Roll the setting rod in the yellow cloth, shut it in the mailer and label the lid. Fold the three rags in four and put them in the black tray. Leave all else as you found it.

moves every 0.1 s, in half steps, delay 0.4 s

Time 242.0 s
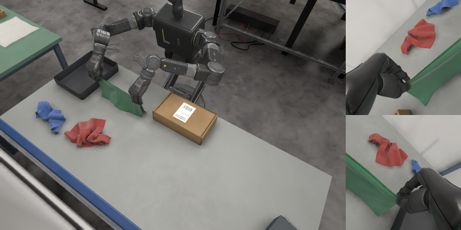C553 R405727476498600495457495410000t515535625i521549625m507549626r488547622l473549609e394717567 L459727440496600496567506574000t515465625i521450626m502452626r487453622l472451609e555698462

R476496468493500504500 L477496467492500506500
R491506489491500505500 L493508488491500508500
R509516514490500506500 L510518512491500508500
R524528535488500505500 L525528533491500508500e545518491
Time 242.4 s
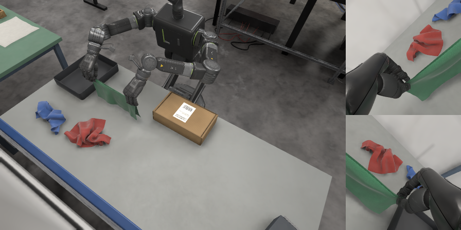C553 R400721468496600493457492410000t515535625i521549625m507549626r488547622l473549609e396712561 L454721432495600494567508574000t515465625i521450626m502452626r487453622l472451609e549696463

R529534544488500505500e477534548 L530534542491500508500e549518493
R529536544491500505500 L530534542492500506500
R526532541493500504500 L526532541495500507500
R525534539493500504500 L527534538495500507500
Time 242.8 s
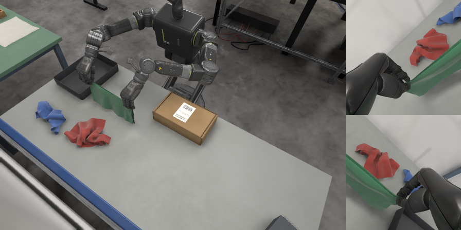C553 R398722465494599487457486411000t515535625i521549625m507549626r488547622l473549609e396714562 L452722429490599489566515574000t515465625i521450626m502452626r487453622l472451609e550698462

R524530538493500504500 L525532536494500505500
R524528538493500504500 L525528536492500506500
R524528538493500504500 L527528538492500506500
R524530538491500505500 L525528536494500505500
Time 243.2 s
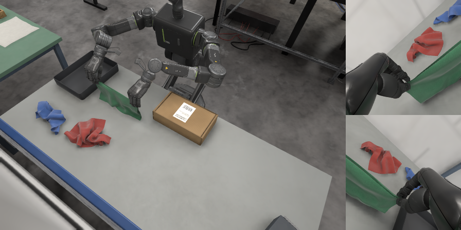C553 R404730473490598480458478412000t515535625i521549625m507549626r488547622l473549609e392721571 L458729437485597483565523573000t515464625i521449626m502451626r487453622l472451609e559702461

R525530536491500505500 L527530535494500505500e525516502
R525530536491500502500 L527532535492500506500e525516502
R522530536493500504500 L524532535492500506500
R522534536491500505500 L524534535492500506500
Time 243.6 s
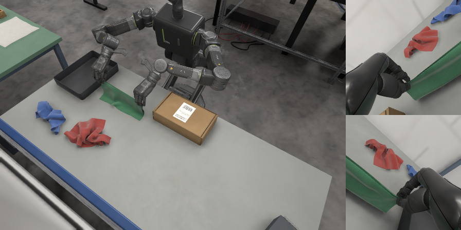C553 R408736481487596474458471414000t515535625i521548625m507549626r488547622l473549609e390727579 L462736444480596478564530571000t515464625i521449626m502451626r487453622l472451609e566707461

R522534536491500505500e498516538 L524532535492500506500
R524534535491500505500e500520537 L525534533492500506500
R524530535490498506500e502522537 L525532533492500506500
R524532538490498506500e504524539 L525532536491500508500
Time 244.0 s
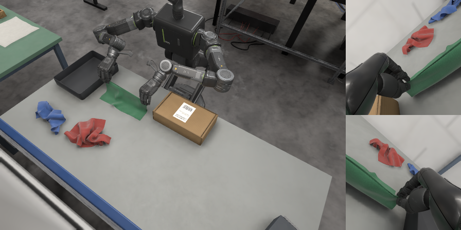C553 R413743488485594468459465416000t515535625i521548625m507549626r488547622l473549609e389733587 L467743451476593473562536570000t515464625i521449626m502451626r487453622l472451609e571711462

R524528538490500503500 L525528536491500508500
R521522532493500504500 L521522532492500506500
R516512523493500504500 L516514523494500505500
R507506512 L510506512
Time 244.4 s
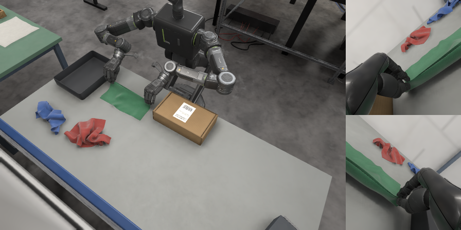C553 R418750495481590461461457419000t515535625i521548625m507549626r488547622l473549609e389737595 L472750458471590468560543567000t515464625i521449626m502451626r487453622l472451609e575717463

hold
hold
hold
hold
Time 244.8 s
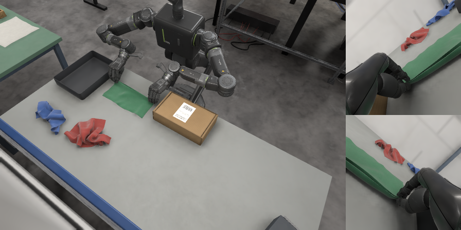C553 R422755501479587455462451422000t515535625i521548625m507549626r488547622l473549609e390741601 L476755464467587463558550565000t515464625i521449626m502451626r487453622l472451609e578722464

R503496503503500500500t503526489i499490495m497496496r499506501l498506501 L501496502502500499500t503475489i499512495m502503497r499493501l498494502
R503494503504500499500t501500498i501512501m497515500r499517502l496520503 L503494503503500497500t501500498i500490501m501485501r499481502l496481503
R503494503503500497500t500478500i500532501m499529500r498533501l498531501 L503494503503500497500t500523500i500473501m500467501r499464501l499467501
R501494504503500497500t501471500i500532500m499534501r499531499l501530499 L503494503503500497500t499530500i499468499m501470500r500468500
R501492504504500499500t500473500m499523499r501520498 L501494504505500496500i499474499m502481499r501481498l502483498
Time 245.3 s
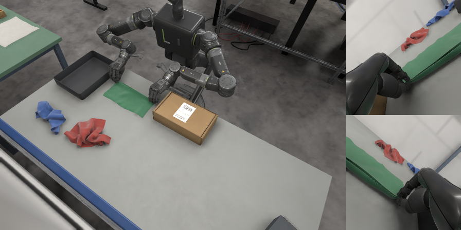C553 R422755501479587455462450422000t515535625i521548625m507549626r488547622l473549609e390741601 L476755465467587463558550565000t515464625i521449626m502451626r487453622l472451609e578722464

R504494505506500498500t500484500i500511499m499510499r502509498l502510498 L501494504m502491498r501493498l502491498
R504498502t500489499i500504499l501504499 L501498504505502496500t500510499
R503498503503500497500t500491500 L503498503t500508500
R503498503504500499500t500492500r500501500 Lt500508500
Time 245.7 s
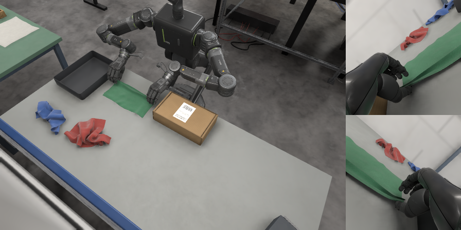C553 R422754501480588457462453421037t515522625i521574627m505574626r486576623l470577611e390741600 L476754465468588464558548566037t515478625i522428627m502425627r486422624l470422611e578722464

L503498503502500499500
Rt499494500
hold
Rt499496500
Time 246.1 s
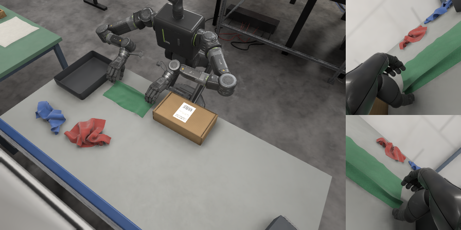C553 R422753502481590460461455419059t515510624i521585625m504584625r488584621l472587609e390740599 L477753465470590467560544567059t515490624i521415626m504416625r487415622l472414609e578720463

R501498502 L501498504t500504500
R504484505503496497500t499497500 L504486507503502497500
R506468508509494495500 L505468509506502492500t500503500e499468496
R506448508516490494500t500502500 L508448509511504488500t500499500e500450497
R508442506520486493500t500504500 L508438509516506484500t500496500
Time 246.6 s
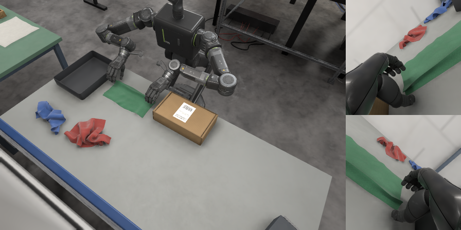C553 R422753502481590461461457419062t515507624i521585625m504584625r487585621l472587609e390739599 L477753466471590468560543567062t515492624i521415626m504416625r487415622l472414609e578720463

R507446502519478495500 L507440505514508486500
R506460498516472497500t500503500 L504446502509510489500t500497500
R506466492513468500500 L503450497508510491500
R508468488511466501500 L505450496508510491500
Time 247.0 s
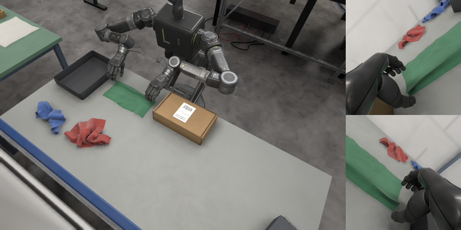C553 R423748503485593466463463415065t515505624i521585625m504584625r487585621l472587609e388735597 L478748467475593473563537568065t515495624i521415626m504416625r487415622l472413609e578714463

R510472484511466501500 L506454495508508491500
R510474481511466501500 L506456492506508492500
R512476477510466499500 L506458492506510492500
R512478471510468499500 L507458489506510492500
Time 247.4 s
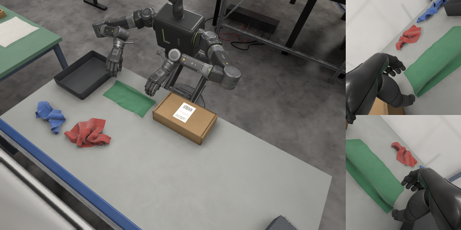C553 R425739503492597476479475405061t515509624i521585625m504584625r487585621l472587609e387727595 L479737468482597482570526566061t515491624i521415626m504416625r487415622l472413609e579706463

R514480467511468501500 L508462488508510491500e501476504
R513482463511466501500 L508466485508510491500
R513484460511466501500 L508472485506510492500
R514488454511466501500 L509474482506508492500
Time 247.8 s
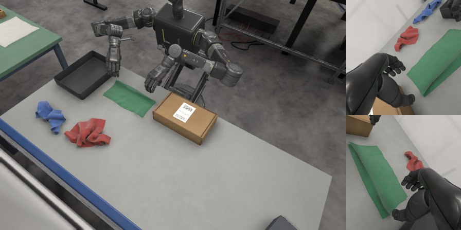C553 R427734499497599483503483401061t515509624i521585625m504584625r487585621l472587609e387724590 L480728466487598488576518563061t515491624i521415626m504416625r487415622l472413609e579701464

R514490449511468501500 L508480478507508489500
R513492444511468501500 L508484478507510489500
R510494453508474501500 L506490482505508493500
R507496465506480500500 L506492485503504497500
